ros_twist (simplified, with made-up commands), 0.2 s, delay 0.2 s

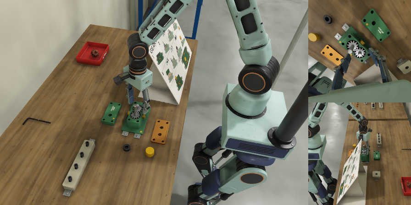R 440 26 76, 1 0 -100, 86 -50 1, 70. Base. Camera 254 703 822, 12 -68 -72, -98 -21 3

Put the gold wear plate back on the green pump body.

twist: {linear: {x: -0.033, y: 0.015, z: 0.130}, angular: {x: 0.00, y: -0.01, z: 0.11}}
gripper: {position: 0.070}
cmd_vel: {linear: {x: 0.000, y: 0.000}, angular: {z: 0.00}}
